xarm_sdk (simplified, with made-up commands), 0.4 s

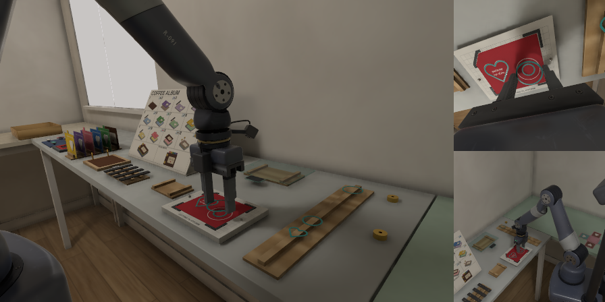R 439 -151 42, 0 -1 -100, -26 -96 1, 55. Base. Camera 18 -438 284, 82 51 -25, 51 -86 -6
arm.set_servo_cartesian([439.4, -150.8, 42.5, 179.5, 0.0, -15.3])
arm.set_gripper_position(421)
base.move(0.0, 0.0, 0.0)

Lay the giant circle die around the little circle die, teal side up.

arm.set_servo_cartesian([440.2, -148.8, 37.1, 179.8, -0.1, -15.3])
arm.set_gripper_position(401)
base.move(-0.1, 0.0, 0.0)
